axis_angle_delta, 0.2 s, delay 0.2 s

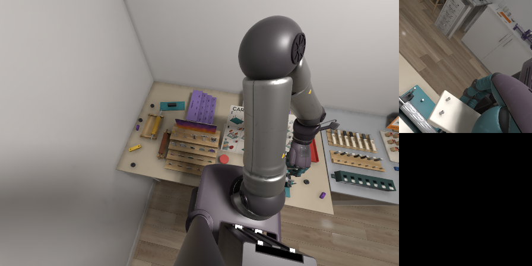R 227 -183 256, 0 0 -100, -97 -25 0, 45, tips 14 16 124, 23 76 126, 6 76 126, -10 42 56, -22 42 51. Base. Camera 2 166 880, 42 8 -90, 19 -98 0

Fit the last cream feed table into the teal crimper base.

position: -6.4 -3.8 -9.2; rotation: 0.00 0.01 -1.00 12.5; gripper: 3.0; thumb: 0.1 1.6 -0.3; index: -0.1 -0.8 -0.1; middle: 0.0 -0.9 -0.2; ring: 0.0 0.0 0.1; little: 0.1 -0.1 0.1
base: 0.0 0.0 0.0
